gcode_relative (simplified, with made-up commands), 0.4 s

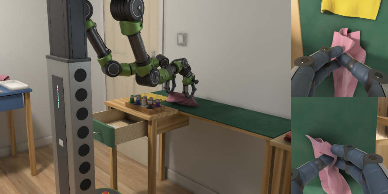R 660 -86 853, 8 0 -100, -100 2 -8, 0, tips 0 -16 142, 12 -4 142, -12 -3 144. L 662 88 855, 6 0 -100, 100 3 6, 0, tips 0 6 146, 12 -3 147, -12 -3 147. Base. Camera -792 -1420 1337, 62 75 -24, 77 -63 0

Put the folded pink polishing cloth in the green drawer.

T1 G91 G1 X1.8 Y0.4 Z3.5 A0.3 B0.4 C-0.1 S0.0
T2 G91 G1 X0.4 Y-0.2 Z2.5
